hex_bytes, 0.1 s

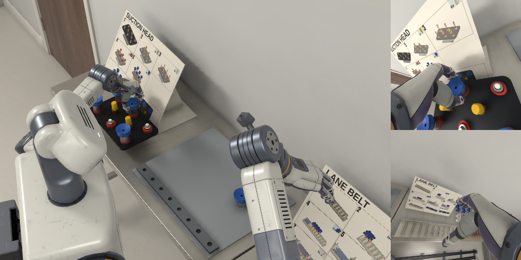R 181 926 737, 0 100 0, 96 0 28, 96, tips 15 -12 123, 21 106 124, 4 106 125, -13 107 122, -28 104 102. L -264 1341 1496, 0 100 0, -52 0 -85, 40, tips 17 -19 124, 24 -74 125, 6 -75 125, -10 -43 56, -22 -42 51. Base. Camera 1445, -2 70 71, 100 3 0

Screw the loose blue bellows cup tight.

8008008008008008000008008008008008008008008008008008008008008008008008008008008008008697FB8238017FF7E08018007E3803800800800800800800800800800
